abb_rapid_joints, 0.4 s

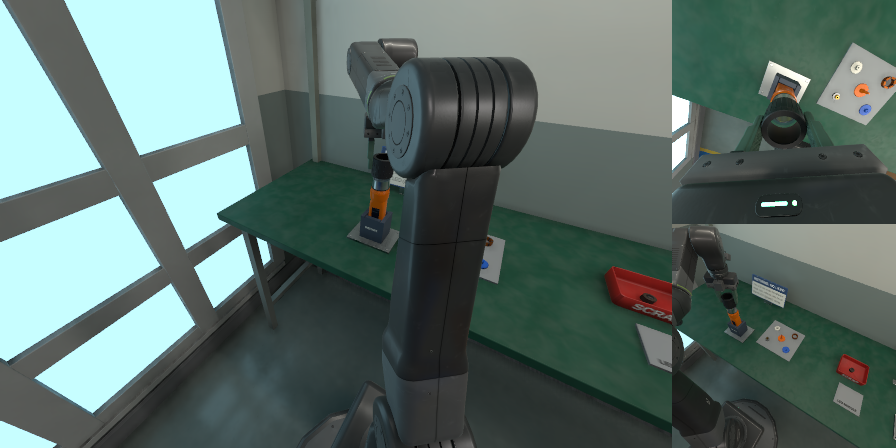R joints -40 26 53 0 101 -169, 488 274 242, -1 0 -100, 48 -88 0, 56. Torso joints 256. Base. Camera -96 48 512, 67 43 -60, 54 -84 0
MoveAbsJ [-39.9,25.6,53.4,0.2,101.3,-168.8], vmax, fine, tool0;
g_MoveTo 56.0;
Set_torso [256.5];
Set_base [0.0,0.0,0.0];

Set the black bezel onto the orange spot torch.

MoveAbsJ [-39.8,25.5,54.4,0.1,100.1,-168.6], vmax, fine, tool0;
g_MoveTo 44.6;
